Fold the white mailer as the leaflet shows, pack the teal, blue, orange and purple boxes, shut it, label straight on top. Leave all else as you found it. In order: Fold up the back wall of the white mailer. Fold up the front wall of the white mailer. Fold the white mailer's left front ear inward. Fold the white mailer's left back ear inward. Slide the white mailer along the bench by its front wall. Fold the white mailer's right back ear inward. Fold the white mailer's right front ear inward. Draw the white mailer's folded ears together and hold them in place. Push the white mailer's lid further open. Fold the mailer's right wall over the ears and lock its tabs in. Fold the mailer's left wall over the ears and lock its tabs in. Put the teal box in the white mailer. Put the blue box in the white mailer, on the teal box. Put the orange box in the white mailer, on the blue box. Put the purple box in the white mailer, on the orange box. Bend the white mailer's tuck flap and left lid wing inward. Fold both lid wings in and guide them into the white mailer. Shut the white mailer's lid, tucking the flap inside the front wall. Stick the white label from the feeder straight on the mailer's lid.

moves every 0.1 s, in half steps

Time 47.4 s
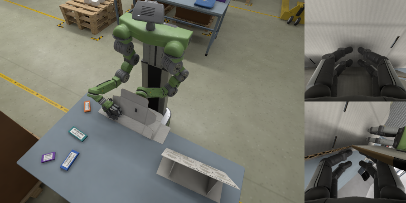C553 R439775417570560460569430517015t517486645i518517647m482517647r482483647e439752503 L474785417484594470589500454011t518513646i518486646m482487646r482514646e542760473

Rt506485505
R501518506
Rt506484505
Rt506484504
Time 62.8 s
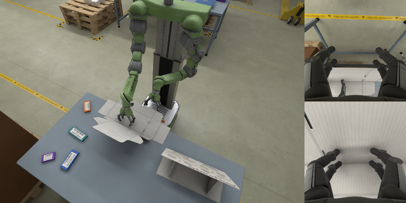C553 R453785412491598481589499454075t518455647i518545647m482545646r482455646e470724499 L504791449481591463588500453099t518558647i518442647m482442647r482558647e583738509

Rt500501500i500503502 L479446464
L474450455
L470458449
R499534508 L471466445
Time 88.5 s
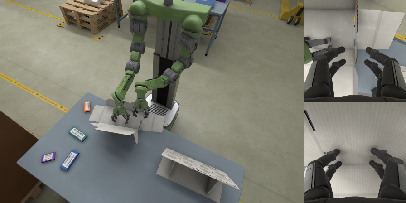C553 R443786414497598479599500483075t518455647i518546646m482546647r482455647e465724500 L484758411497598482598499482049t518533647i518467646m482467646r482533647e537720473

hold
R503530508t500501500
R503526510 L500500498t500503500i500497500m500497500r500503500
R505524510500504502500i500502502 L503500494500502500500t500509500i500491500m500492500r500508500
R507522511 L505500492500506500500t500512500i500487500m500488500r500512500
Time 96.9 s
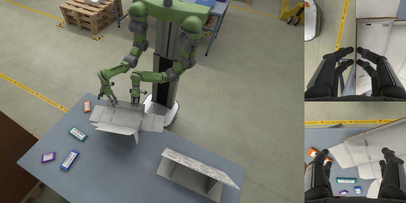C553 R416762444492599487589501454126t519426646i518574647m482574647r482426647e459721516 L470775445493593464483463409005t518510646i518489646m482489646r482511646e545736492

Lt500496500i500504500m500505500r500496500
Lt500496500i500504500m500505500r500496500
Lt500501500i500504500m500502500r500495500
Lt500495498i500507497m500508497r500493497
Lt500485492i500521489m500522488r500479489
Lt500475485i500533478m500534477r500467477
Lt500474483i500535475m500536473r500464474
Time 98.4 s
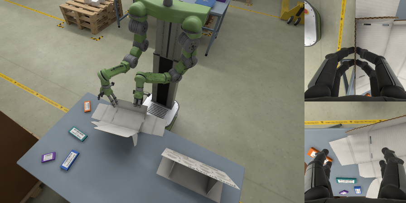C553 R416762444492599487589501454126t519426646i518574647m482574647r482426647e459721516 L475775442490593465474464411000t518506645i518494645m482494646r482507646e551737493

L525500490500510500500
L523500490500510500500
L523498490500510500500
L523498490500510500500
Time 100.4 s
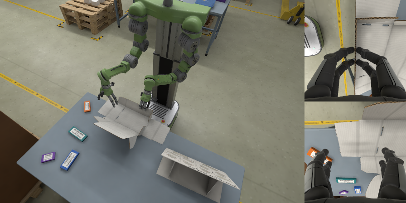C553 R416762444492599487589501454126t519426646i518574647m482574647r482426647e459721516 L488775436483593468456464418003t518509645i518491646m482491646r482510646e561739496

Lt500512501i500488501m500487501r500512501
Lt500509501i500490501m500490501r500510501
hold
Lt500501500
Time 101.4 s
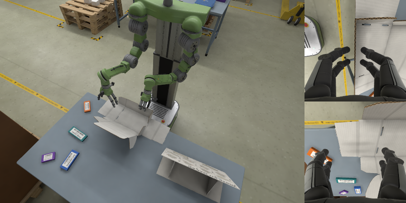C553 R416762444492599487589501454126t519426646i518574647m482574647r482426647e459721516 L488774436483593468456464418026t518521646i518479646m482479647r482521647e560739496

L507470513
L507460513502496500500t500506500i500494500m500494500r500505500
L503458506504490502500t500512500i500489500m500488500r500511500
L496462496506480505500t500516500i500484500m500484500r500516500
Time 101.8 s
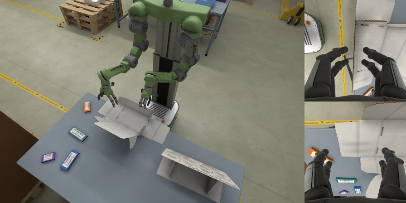C553 R416762444492599487589501454126t519426646i518574647m482574647r482426647e459721516 L489766438483593469461465415041t518529646i518472647m482472647r482527647e560737496

L489470483509468507500t500517500i500482500m500482500r500518500
L483478470511458507500t500514500i500485500m500485500r500515500
L479486462513452509500i500490500r500510500
R498500502 L478488458513450511500
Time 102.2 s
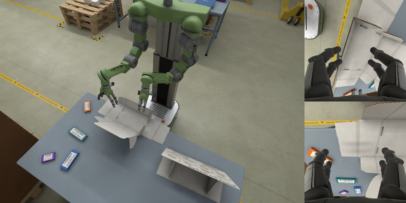C553 R416762444492599487589501454126t519426646i518574647m482574647r482426647e459721516 L485762431487595473493472404073t518545646i518456647m482456647r482544647e552733490

R490502505 L478488458513448511500
R473508508 L479492460513448511500
R455514512 L479496462513448511500
R439522513 L479504464511448511500
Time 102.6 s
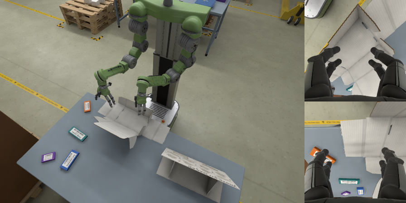C553 R410764445492599487589501454126t519426646i518574647m482574647r482426647e457721515 L480761423489597477528481406074t518545646i518455647m482455647r482545647e543728482

R425526503498500500500 L481510466509448509500
R425532487 L483516468509448509500
R433534466 L481518470509446509500
R446532453 L483520470509448509500
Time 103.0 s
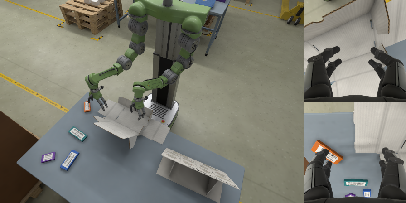C553 R393772441493599487589500454126t519426646i518574647m482574647r482426647e447720509 L475765415492598482568492427074t518545646i518455647m482455647r482545647e538725476

R460528448 L487524471507450509500
R474520457 L488532475505456507500
R486510473 L491544483505466507500
R495504486 L495554490504478504500
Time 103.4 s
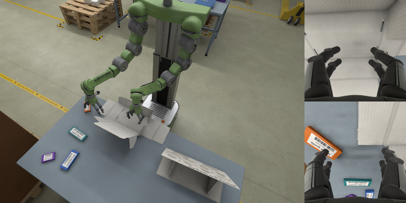C553 R387777433493599487589500454126t519426646i518574647m482574647r482426647e441716501 L472774410493599485587499450074t518545646i518455647m482455647r482545647e534724472

L498558496500490502500
L502554500498496502500
L502546502
L502532502
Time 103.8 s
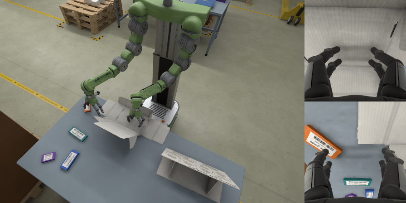C553 R387777432492599487589501454126t519426646i518574647m482574647r482426647e441716501 L472785410493598484588499453074t518545646i518455647m482455647r482545647e534726472

hold
hold
L504502502
L504508502
L504514502
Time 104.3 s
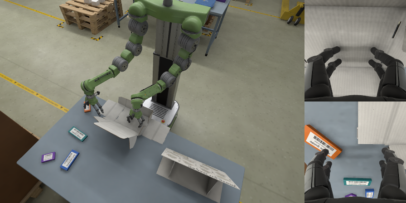C553 R387777433492599487589501454126t519426646i518574647m482574647r482426647e441716501 L472786409492598484588500453074t518545646i518455646m482455647r482545647e534727472

L504518502
L504522502500500498500i500498501
L506526503
L506530503
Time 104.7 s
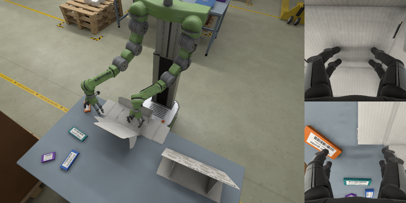C553 R387777433492599486589501454126t519426646i518574647m482574647r482426647e441716501 L472786409491598484588500453074t518546646i518456645m482455647r482545647e534727471

Li500497502
hold
Lt500499501i500497503
Li500496503
R499500492
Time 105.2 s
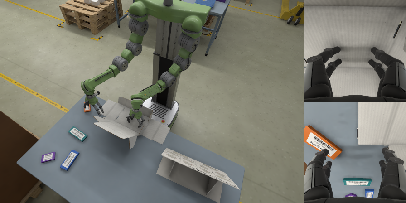C553 R387777433492599486589501454126t519426646i518574647m482574647r482426647e441716500 L471786409491598485588500453074t519546646i518456646m482455647r482545647e534726471

R484506458 L506532503t500499501
R473514425 Li500495503
R485516416
R510516429
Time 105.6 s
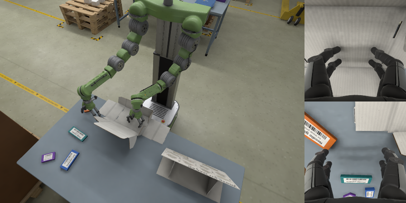C553 R384779421493599487589500454126t519426646i518574647m482574647r482426647e434705489 L471786409491598485588501452074t519546647i518456646m482455647r482545647e533726471

R536516455 Li500494503
R552518483500500500500 Lt499498501
R553520515502500498500 L508532503i500493503
R545514534504500498500 L506532503i500493502
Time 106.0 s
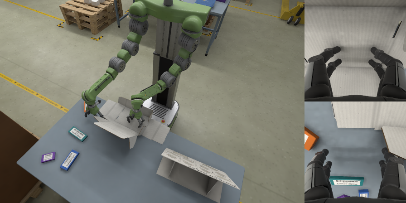C553 R393782416493599488589500454126t519426646i518574647m482574647r482426647e439707487 L472786409491599485588501452074t519545647i518455647m482455647r482545647e534726470

R540504548
R538488552502498498500 Li500493501
R542476550
R542472542i500501500 Lt499500500
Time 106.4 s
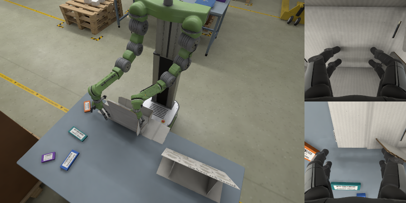C553 R402780427493599488589501454126t519426646i518573647m482574647r482426647e447717499 L472786409491599485588501453074t518545647i518455647m482455647r482545647e533726470

R528482523
hold
Li500492502
Ri500503499 Li500492501
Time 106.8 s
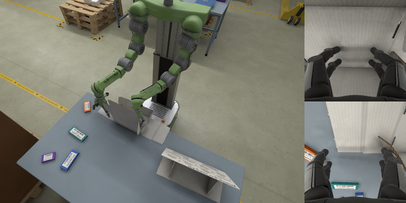C553 R405777430494599489589500454126t519426646i518573647m482574647r482426647e450718502 L472786409491599485588501453074t518545647i518455647m482455647r482545647e534726470

hold
Ri500503499
R498502498i500503499 Lt500501500
R498504496i500503498
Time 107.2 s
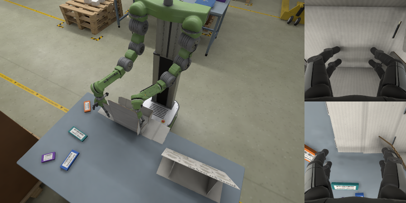C553 R405778430494599489589500454126t519426646i518574647m482574647r482426647e450718502 L472786409491599485588501453074t518545646i518455646m482455647r482545647e534726470

R498504496
Li500491502
hold
R500502498
R510504499
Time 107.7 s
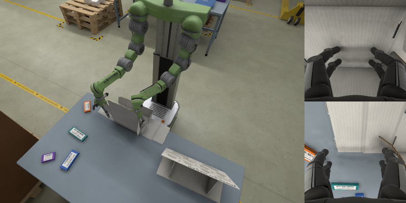C553 R405778430494599489589500454126t519426646i518574646m482574647r482426647e449718502 L472786409491599485588501453074t518545646i518455646m482455647r482545647e534726470

R538508501 Lt500501501
R562512504i500502499 Li500490502
R572516498
R569518490
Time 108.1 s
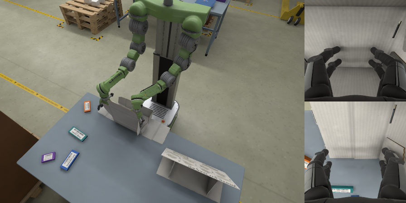C553 R416780431494599489589501454126t519426646i518575646m482570648r482426647e456721505 L472786409491598485588501452074t519545647i518455647m482455647r482545647e534726470

R560522475i500501500
R548520462i500499501m500507498
R534518459m500506497 Lt500502500i500489501
R519514466m500505498
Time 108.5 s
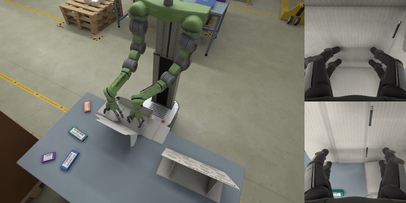C553 R427784425494599489589501454126t519426646i518575646m482574647r482426647e459722502 L472786409491598485588501452074t519545647i518455647m482455647r482545647e534726470

R510510479m500503498
R503506488
Lt499503501
hold
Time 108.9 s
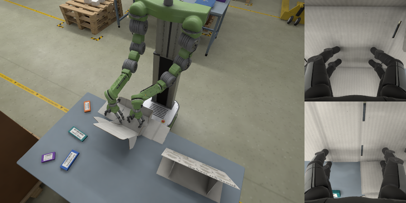C553 R429785422494599489589500454126t519426646i518574647m482576646r482426647e459721500 L472786409491598485588501452074t519545646i518455647m482455647r482545647e534726470

Li500489501
Rm500499500
R498500498m500499501
R498496502
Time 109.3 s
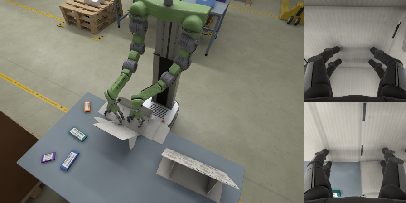C553 R428785422494599489589500454126t519426646i518574647m482576646r482426647e459721500 L472786409491598485588501453074t518545647i518455647m482455647r482545647e534726470

R495488506m500498501 Lt500504500
R491476509m500498501
R489454509m500498501
R489434509 Li500488501
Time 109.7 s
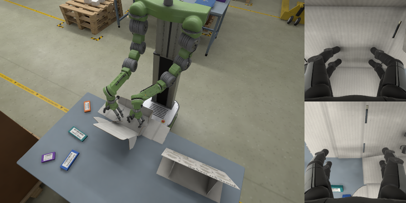C553 R427777424494599489589500454126t519426646i518574647m482574647r482426647e459720502 L472786409491599485588501452074t518545646i518455646m482455647r482545647e534726470

R489418507504500498500
R491418511e491472491
R492434527506500497500
R491458551508500497500
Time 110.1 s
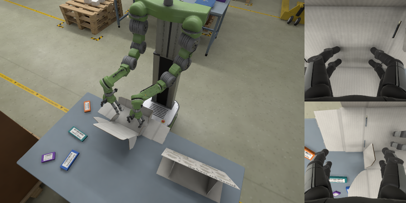C553 R425762428495599491589500454126t519426646i518574647m482574647r482426647e458715503 L472786409491599485588501452074t519545646i518455646m482455647r482545647e534726470

R491480576509500495500 Lt500504501
R492498594510500495500
R493506602512500495500 Lt499505501i500487501
R499508602512500497500
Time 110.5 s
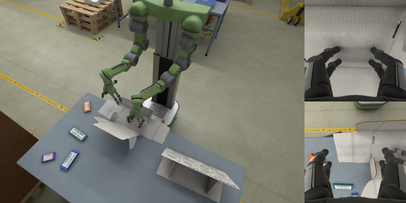C553 R424759450498600497589501454126t519426646i518574647m482574647r482426647e461716515 L472786409491598485588501452074t518545647i518455647m482455647r482545647e533726470

R507510601512500499500
R513514598512500501500
R518520592512500505500 Lt500505500
R521532580512500505500
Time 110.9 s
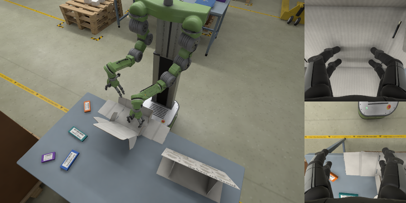C553 R427762471495600503589506454126t519426646i518574647m482574647r482426647e468718530 L472786409491598485588501453074t518545647i518455647m482455647r482545647e533726470

R515550560512500503500e526530545 Le505508509
R509558537510500501500
R503538514 Li500486501
L504534502t500505500
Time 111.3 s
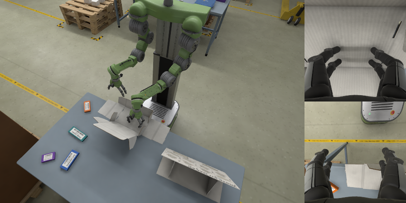C553 R429771479494599508589509455126t519426646i518574647m482574647r482426647e472724537 L472786409491598485588501453074t518545647i518455647m482455647r482545647e534726470

Li500485500
hold
R499512494
R491542487504500498500
R482562476506500497500
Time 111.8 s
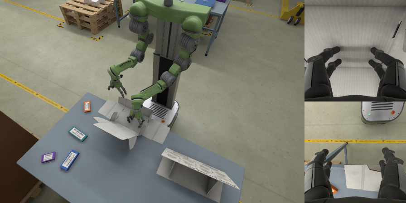C553 R429775478495599510589509455126t519426646i518574647m482574647r482426647e471725536 L472786409491598485588501453074t518545646i518455646m482455647r482545647e533726470

R471550461507500495500
R464528451505500492500 Li500485501
R465506441501502492500
R472492435499502492500 Li500484501
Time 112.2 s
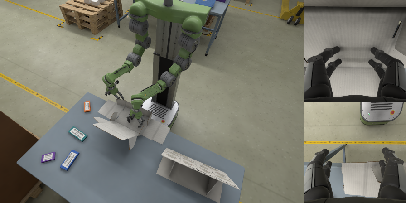C553 R423782470499599513589507455126t519426646i518574647m482574647r482426647e463725524 L472786409491598485588501453074t518545646i518455646m482455647r482545647e534726470

R488490431497500492500m500501499
R504494430495500493500m500501499
R520504432
R532510435498502500500
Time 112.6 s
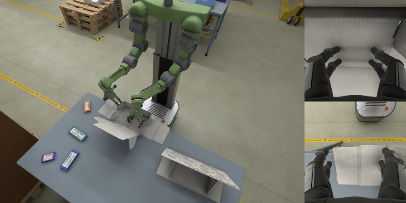C553 R422780456505599512589501455126t519426646i518574647m482572647r482426647e458721513 L472786409491598485588501452074t518545646i518455646m482455647r482545647e534726470

R543516444m500503499
R552518456m500503499 Li500483501
R556518475m500501500
R555516489t500505500i500500498m500495500r500504499
